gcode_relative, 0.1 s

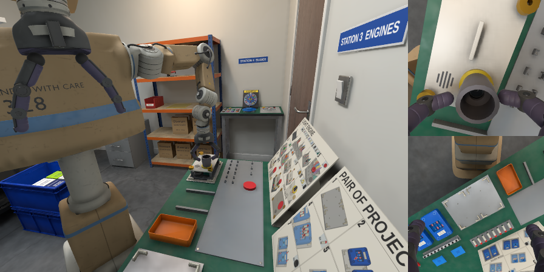R 284 10 1228, 0 0 -100, 0 100 0, 126, tips 0 -74 146, 0 74 147. L 57 487 870, 0 3 -100, 61 79 2, 51, tips 0 34 133, 0 -34 133. Base. Camera 674 -28 1287, -72 60 -34, 66 75 -7

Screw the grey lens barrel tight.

T1 G91 G1 X0.3 Y0.0 Z-0.1
T2 G91 G1 X0.5 Y0.2 Z-0.2 A-0.1 B-0.5 C11.5 S52.1
T2 M100 (thumb) 0.0 1.3 -0.4
